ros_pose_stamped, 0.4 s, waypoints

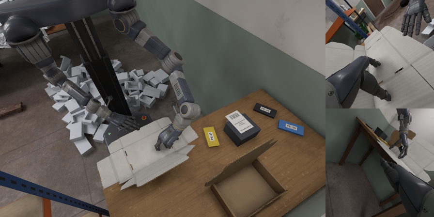R 305 9 767, 27 22 -94, 71 61 35, 28, tips 56 104 74, 26 140 101, 4 154 102, -18 145 98, -40 121 88. L 556 156 855, 4 -2 -100, 0 100 -2, 94, tips 15 8 124, 23 -99 126, 6 -101 125, -10 -40 60, -21 -40 54. Base. Camera 913 18 1643, -57 22 -79, 45 89 -8
right_pose: {position: {x: 0.3048, y: 0.0088, z: 0.7675}, orientation: {x: 0.412, y: 0.894, z: 0.160, w: 0.075}}
right_gripper: {position: 0.0279}
right_thumb: {thumb_x: 0.0556, thumb_y: 0.1040, thumb_z: 0.0743}
right_index: {index_x: 0.0265, index_y: 0.1403, index_z: 0.1009}
right_middle: {middle_x: 0.0041, middle_y: 0.1535, middle_z: 0.1019}
right_ring: {ring_x: -0.0177, ring_y: 0.1446, ring_z: 0.0979}
right_little: {little_x: -0.0396, little_y: 0.1211, little_z: 0.0877}
left_pose: {position: {x: 0.5564, y: 0.1558, z: 0.8553}, orientation: {x: -0.002, y: 1.000, z: -0.010, w: 0.020}}
left_gripper: {position: 0.0935}
left_thumb: {thumb_x: 0.0154, thumb_y: 0.0082, thumb_z: 0.1243}
left_index: {index_x: 0.0234, index_y: -0.0994, index_z: 0.1264}
left_middle: {middle_x: 0.0060, middle_y: -0.1012, middle_z: 0.1246}
left_ring: {ring_x: -0.0099, ring_y: -0.0404, ring_z: 0.0596}
left_little: {little_x: -0.0211, little_y: -0.0400, little_z: 0.0539}
base: {forward: 0.0000, left: 0.0000, turn_left: 0.000}

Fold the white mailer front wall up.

right_pose: {position: {x: 0.3329, y: -0.0032, z: 0.7632}, orientation: {x: 0.398, y: 0.900, z: 0.161, w: 0.073}}
right_gripper: {position: 0.0274}
right_thumb: {thumb_x: 0.0557, thumb_y: 0.1043, thumb_z: 0.0745}
right_index: {index_x: 0.0264, index_y: 0.1425, index_z: 0.0978}
right_middle: {middle_x: 0.0038, middle_y: 0.1530, middle_z: 0.1023}
right_ring: {ring_x: -0.0176, ring_y: 0.1447, ring_z: 0.0978}
right_little: {little_x: -0.0395, little_y: 0.1225, little_z: 0.0853}
left_pose: {position: {x: 0.5476, y: 0.1483, z: 0.8409}, orientation: {x: -0.011, y: 1.000, z: -0.006, w: 0.018}}
left_gripper: {position: 0.0925}
left_thumb: {thumb_x: 0.0153, thumb_y: 0.0065, thumb_z: 0.1247}
left_index: {index_x: 0.0233, index_y: -0.1018, index_z: 0.1255}
left_middle: {middle_x: 0.0060, middle_y: -0.1018, middle_z: 0.1256}
left_ring: {ring_x: -0.0101, ring_y: -0.0407, ring_z: 0.0632}
left_little: {little_x: -0.0213, little_y: -0.0391, little_z: 0.0569}
base: {forward: 0.0000, left: 0.0001, turn_left: 0.001}
